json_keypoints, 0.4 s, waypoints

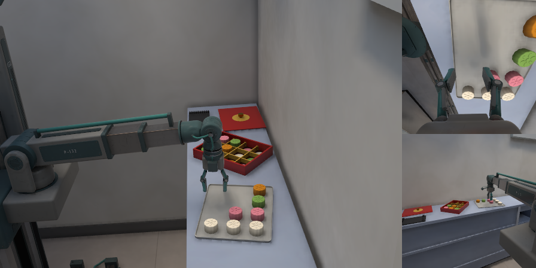R 706 -84 86, 0 0 -100, 99 -11 0, 57. Base. Camera 671 -1398 938, 0 90 -44, 100 -3 -6
{"arm": {"points": [706.1, -84.5, 206.4, 667.6, -79.9, 86.4, 744.6, -88.5, 86.4]}, "base": [0.0, 0.0, 0.000]}

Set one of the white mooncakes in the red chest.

{"arm": {"points": [682.6, -208.5, 192.4, 644.1, -204.5, 72.4, 721.1, -213.1, 72.4]}, "base": [0.0, -0.3, 0.000]}
